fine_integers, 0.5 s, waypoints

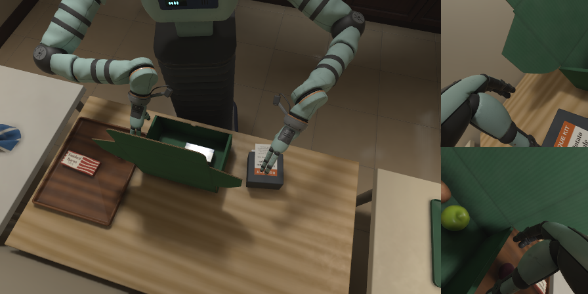R 423 -170 144, -5 -14 -99, 95 -32 0, 79, tips 13 -7 104, 18 85 105, 3 85 105. L 555 240 194, 22 -14 -97, -82 51 -26, 81, tips 13 10 103, 20 -89 104, 5 -89 105. Base. Camera 818 98 903, -39 -1 -92, 2 100 -2
42254,-16990,14395,24788,17825,-1821,7912,1301,-683,10440,1814,8494,10516,300,8484,10547,55536,23998,19413,-14556,26194,-3488,8060,1267,1043,10327,1994,-8894,10430,534,-8948,10525,0,0,0

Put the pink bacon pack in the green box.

44809,-34938,12444,25568,17705,-733,7907,1307,-680,10445,1807,8489,10518,306,8506,10545,55522,23918,19440,-14559,26189,-3466,8060,1268,1029,10332,2000,-8896,10429,490,-8950,10525,-1,3,-1
